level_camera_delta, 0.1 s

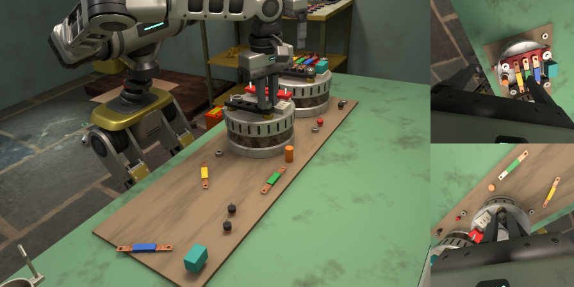R 82 347 738, 0 100 0, -88 0 -47, 19. L 190 306 1065, 0 100 0, 40 0 -92, 110. Base. Camera 1338, -5 52 85, 99 10 0

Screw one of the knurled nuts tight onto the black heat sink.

R501499499500553500494 L500500500
